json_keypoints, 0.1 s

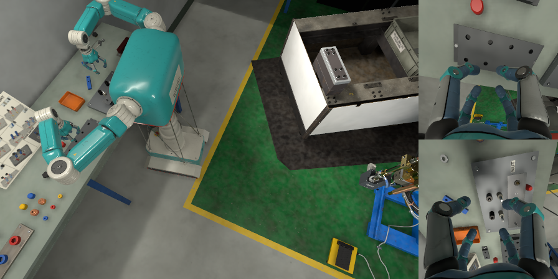R 361 -70 181, -1 0 -100, -40 92 1, 69, tips 0 -46 124, 39 0 124, 0 37 123, -39 0 123. L 358 344 138, 1 -1 -100, 71 -71 1, 40, tips 0 26 123, 27 0 123, 0 -27 123, -27 0 123. Base. Camera -460 717 1298, 9 -39 -92, -98 -20 -1
{"right": {"points": [362.8, -70.2, 300.9, 379.4, -110.8, 180.6, 343.5, -28.9, 181.3], "thumb": [0.0, -45.6, 123.7], "index": [38.7, 0.0, 123.5], "middle": [0.0, 37.2, 123.3], "ring": [-38.9, 0.0, 123.4]}, "left": {"points": [357.1, 345.4, 258.1, 378.8, 322.7, 138.5, 336.7, 364.9, 137.7], "thumb": [0.0, 26.4, 122.9], "index": [26.7, 0.0, 122.9], "middle": [0.0, -26.6, 123.3], "ring": [-26.8, 0.0, 123.4]}, "base": [0.0, 0.0, 0.000]}

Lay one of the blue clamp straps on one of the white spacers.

{"right": {"points": [412.2, -108.6, 307.1, 423.9, -145.1, 187.2, 398.2, -73.3, 187.1], "thumb": [0.0, -34.6, 123.7], "index": [32.7, 0.0, 123.5], "middle": [0.0, 32.2, 123.4], "ring": [-33.9, 0.0, 123.5]}, "left": {"points": [357.0, 345.5, 258.1, 378.8, 322.7, 138.5, 336.5, 365.2, 137.7], "thumb": [0.0, 26.3, 122.8], "index": [26.1, 0.0, 123.3], "middle": [0.0, -26.8, 123.4], "ring": [-26.9, 0.0, 123.3]}}
